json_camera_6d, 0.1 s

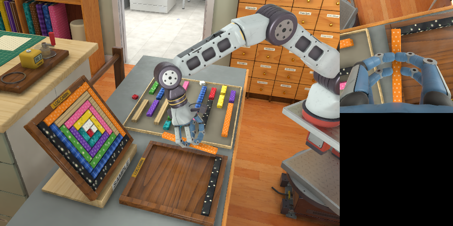R 85 98 1065, 37 85 38, -44 52 -74, 0, tips 18 -9 130, 18 4 130, -18 16 131, -18 -16 131. Base. Camera 758, 2 -82 -58
{"arm": {"position": [0.085, 0.098, 1.065], "rotation": [0.820, -0.108, -0.562, -0.436, 0.517, -0.736], "gripper": 0.000, "thumb": [0.018, -0.009, 0.130], "index": [0.018, 0.004, 0.130], "middle": [-0.018, 0.016, 0.131], "ring": [-0.018, -0.016, 0.131]}, "base": [0.000, 0.000, 0.000]}

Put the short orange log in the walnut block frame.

{"arm": {"position": [0.076, 0.110, 1.058], "rotation": [0.862, -0.167, -0.478, -0.324, 0.545, -0.773], "gripper": 0.000, "thumb": [0.018, -0.008, 0.129], "index": [0.018, 0.002, 0.129], "middle": [-0.018, 0.012, 0.129], "ring": [-0.018, -0.011, 0.129]}, "base": [0.000, 0.000, 0.000]}
